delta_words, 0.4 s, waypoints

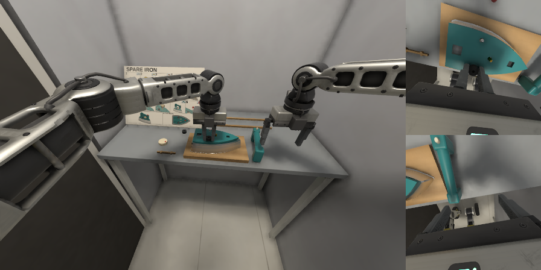R 265 300 351, 0 100 0, 100 0 -6, 110. L 23 331 411, 0 100 0, 100 0 -7, 21. Base. Camera 413, 0 61 79, 100 0 0

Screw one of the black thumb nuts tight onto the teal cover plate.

R right 0 L near 1 cw 49 close 5
